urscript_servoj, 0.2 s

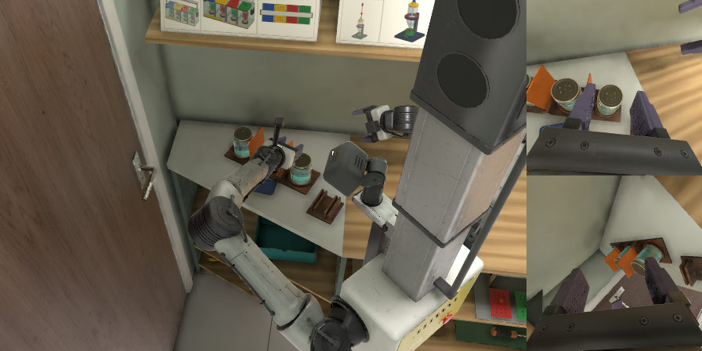R joints 134 77 -121 130 -110 55 156, 486 -328 222, 75 18 -64, -67 15 -73, 78. L joints 125 14 -127 98 12 6 -71, 560 -96 225, 30 -82 -48, -94 -34 0, 50. Torso joints 234. Base. Camera -293 626 1540, 49 -36 -79, -62 -79 -3
servoj([2.3375, 1.3423, -2.1142, 2.2771, -1.9247, 0.9686, 2.7222]) # right
rq_move(44) # right
servoj([2.1822, 0.2499, -2.2135, 1.7047, 0.2052, 0.1078, -1.2352]) # left
rq_move(120) # left
set_torso([0.234])
set_base([0.000, 0.000, 0.0000])

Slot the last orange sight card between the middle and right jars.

halt
